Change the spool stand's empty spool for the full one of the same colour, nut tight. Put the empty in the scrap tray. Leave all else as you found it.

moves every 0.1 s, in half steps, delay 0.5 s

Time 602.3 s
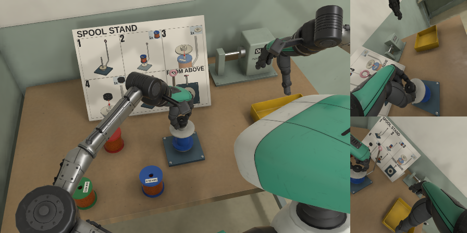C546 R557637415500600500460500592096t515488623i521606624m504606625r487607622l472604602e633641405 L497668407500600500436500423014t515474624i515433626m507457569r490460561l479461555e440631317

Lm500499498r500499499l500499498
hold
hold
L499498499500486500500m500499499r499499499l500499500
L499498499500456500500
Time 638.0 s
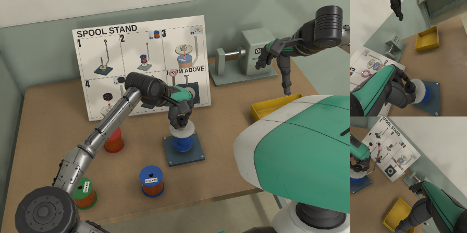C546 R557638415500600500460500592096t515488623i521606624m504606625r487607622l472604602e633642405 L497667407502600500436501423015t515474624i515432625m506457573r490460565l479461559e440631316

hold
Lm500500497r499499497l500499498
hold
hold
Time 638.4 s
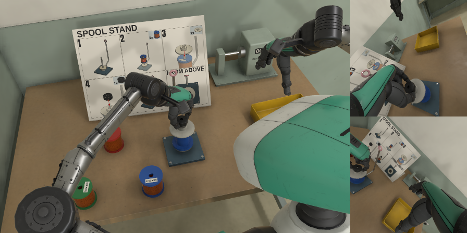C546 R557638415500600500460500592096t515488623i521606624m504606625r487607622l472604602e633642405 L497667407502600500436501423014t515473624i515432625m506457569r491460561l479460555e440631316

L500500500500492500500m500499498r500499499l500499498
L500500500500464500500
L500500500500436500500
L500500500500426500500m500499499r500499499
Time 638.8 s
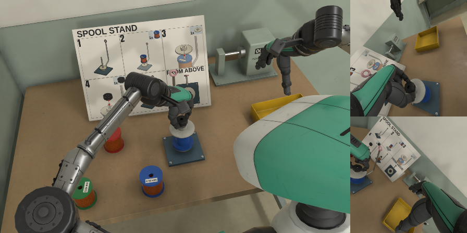C546 R557638415500600500460500592096t515488623i521606624m504606625r487607622l472604602e633642405 L497667407502600500436501423014t515473624i515432625m507457566r490460558l479459553e440631316

L500498500500422500500
L500500500500420500500
L500500500500420500500
L501498499500420500500
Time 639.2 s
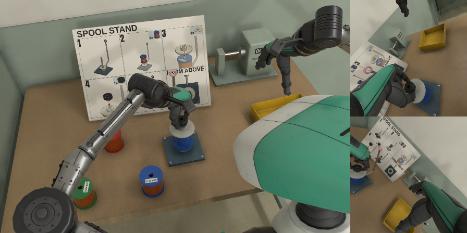C546 R557638415500600500460500592096t515488623i521606624m504606625r487607622l472604602e633642405 L497667407502600500451501413014t515473624i515432625m507456563r490459557l478458551e440630315

L500498500500418500500
L500498500500418500500
L501498501500420500500
L501500501497420500500
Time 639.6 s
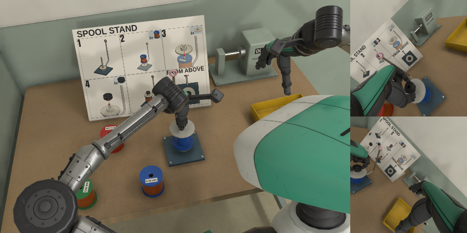C546 R557638415500600500460500592096t515488623i521606624m504606625r487607622l472604602e633642405 L497667407502600501507501400015t515473624i515432625m506455563r490458556l478458551e443623315

L500500500497420500500
L500498500500420500500
L501500499500420500500
L501500499497422500500
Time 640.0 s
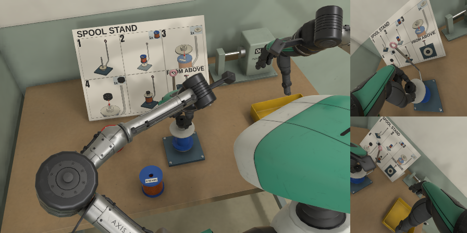C546 R557638415500600500460500592096t515488623i521606624m504606625r487607622l472604602e633642405 L497667407501600502562501422015t515474624i515432625m506455563r490458556l478458551e450616324

L500500500497426500500
L500500500500432500500
L501500499500436500500
L501500499500436500500
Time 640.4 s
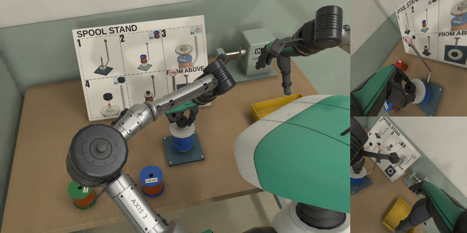C546 R557638415500600500460500592096t515488623i521606624m504606625r487607622l472604602e633641405 L497667407500600502595500470015t515474624i515433625m506455563r490458556l478458551e461612335

L500500500500438500500
L500498500500440500500
L500498500499440499500
L500498500500450500500
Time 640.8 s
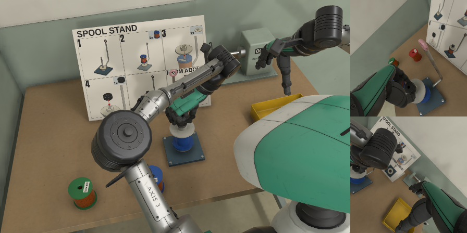C546 R557638415500600500460500592096t515488623i521606624m504606625r487607622l472604602e633641405 L497667407500600501597500523015t515474624i515433625m506455563r490458556l478458551e470614345

L500498500500474500500
hold
hold
L500498500500500500500
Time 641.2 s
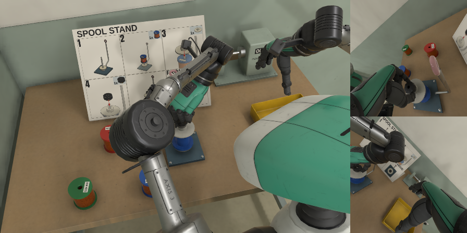C546 R557638415500600500460500592096t515488623i521606624m504606625r487607622l472604602e633641405 L497667407499600501576500565015t515474624i515432625m506455563r490458556l478458551e480611348

hold
hold
Le510490496
hold
L501496499
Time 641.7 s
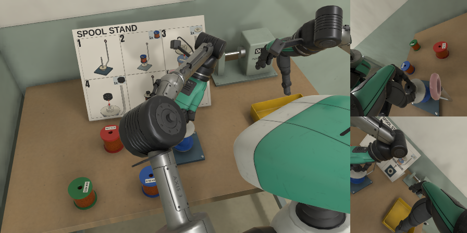C546 R557638415500600500460500592096t515488623i521606624m504606625r487607622l472604602e633642405 L497667408499600500564500577015t514474624i515432625m506455563r490458556l478458551e485610349

hold
hold
L501498499
hold
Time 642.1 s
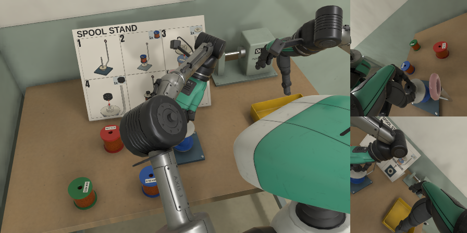C546 R557638415500600500460500592096t515488623i521606624m504606625r487607622l472604602e633642405 L497667408499600500564500577015t514474624i515432625m506455563r490458556l478458551e486609349

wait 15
Lt501494499i501505499
Lt500499500i500501500
Lt500501500i500499500
Lt500502500i500499500
L499500499t500502500i500498500
Lt500503500i500498500
Li500498500
Lt500503500m500501503r500501502l500501501
Lm500501507r500503503l501502505
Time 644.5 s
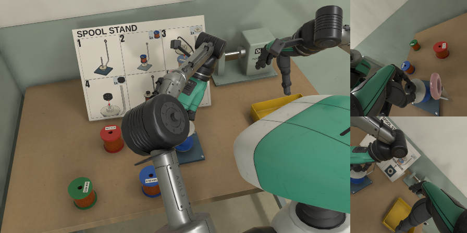C546 R557638415500600500460500592096t515488623i521606624m504606625r487607622l472604602e633642405 L497667407499600500564500577017t515475624i515431625m506455563r490458556l478458551e486609349

Lm500502507r500501506l500501504
Li500499500m500501507r500501504l501502504
Lm500500505r500500503l500501504
Lr500500502l501501504
Lr500500502l500500503
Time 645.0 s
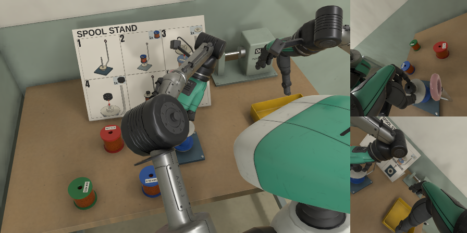C546 R557638415500600500460500592096t515488623i521606624m504606625r487607622l472604602e633642405 L497667407499600500564500577022t514479624i515428625m506456564r490459557l478459551e486609349

Lm500500501r500500502
Lt501495500i500505500r500500503
hold
Lt501495500i500505500
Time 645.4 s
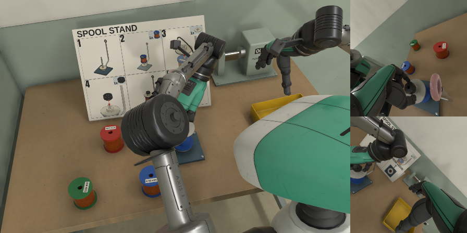C546 R557638415500600500460500592096t515488623i521606624m504606625r487607622l472604602e633642405 L497667407499600500564500577022t514479624i515427625m507457573r490460562l479461557e486609349

Lt500499500i500505500
Li500501500
Lt500495499i500505499m500500499r500500499
Lt501490497i501509497m500500497r500500497l501500497
Lt501488497i501511497
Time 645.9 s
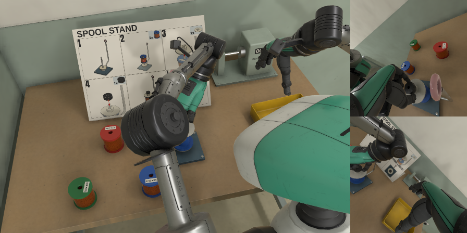C546 R557638415500600500460500592096t515488623i521606624m504606625r487607622l472604602e633642405 L497667407499600500564500577017t515476624i515431625m507457574r490460566l478461559e486609349

Lm500500497r500500497
Li501511497m500500497r500500497l501499497
Lt501489498m500500497r500500497
Lm500500497r500500497
Lm500500497r500500497l500500498
hold
Lm500500497r500499498l500500498
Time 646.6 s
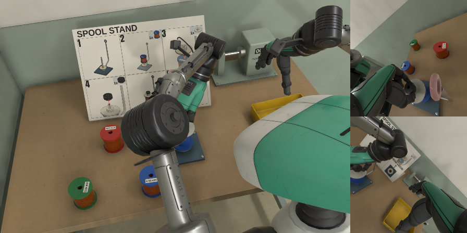C546 R557638415500600500460500592096t515488623i521606624m504606625r487607622l472604602e633642405 L497667407499600500564500577015t515474624i515433625m507457571r490460563l479461557e486609349

hold
hold
Lt501494499i501506499
Lt500499500i500501500m500500501
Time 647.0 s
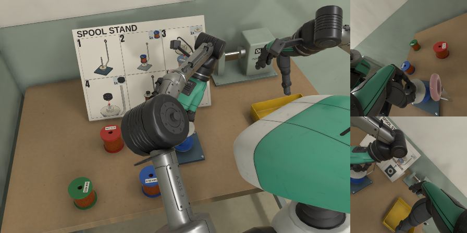C546 R557638415500600500460500592096t515488623i521606624m504606625r487607622l472604602e633642405 L497667407499600500564500577015t515474624i515433625m507457567r491460559l479460554e486609349

Lt500501500i500499500r500501500l500500501
Lt500502500i500499500
Lt500502500i500498500
Lt500502500i500497500
Lt500503500i500497500
Lm500500504r500500503l500500502
Lm500500506l500501504
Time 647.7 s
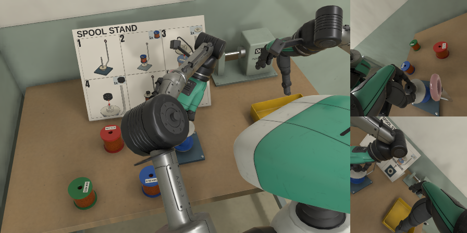C546 R557638415500600500460500592096t515488623i521606624m504606625r487607622l472604602e633642405 L497667407499600500564500577017t515476624i515431625m507457565r491460558l479460553e486609349

Li500499500m500500506r499500506l500501503
Lm499500505r499499504
Lr500499503l500500502
Lr500500502
Lr500500502
Ll501500502
